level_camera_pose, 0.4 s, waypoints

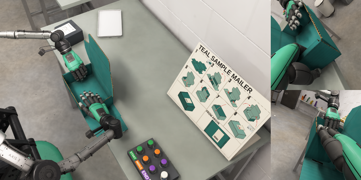R -219 1121 717, -42 85 31, -37 -48 80, 29, tips 52 105 74, 27 144 97, 4 153 102, -17 145 97, -40 123 85. L -302 1109 944, 16 99 5, -51 4 86, 7, tips 16 -47 122, 21 -69 124, 4 -69 124, -13 -69 121, -27 -72 109. Base. Camera 1947, -1 79 61, 100 1 0
R445780429458585531463452580029t500500500i500500500m500500500r500500500l500500500 L424777486516599505449504586007t500500500i500500500m500500500r500500500l500500500 B500500500

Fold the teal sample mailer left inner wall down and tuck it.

R445782429458585531463453580029t498499502i500499500 L425776485516599506449503586000t505469482i499514496m500505499r501505499l500502500
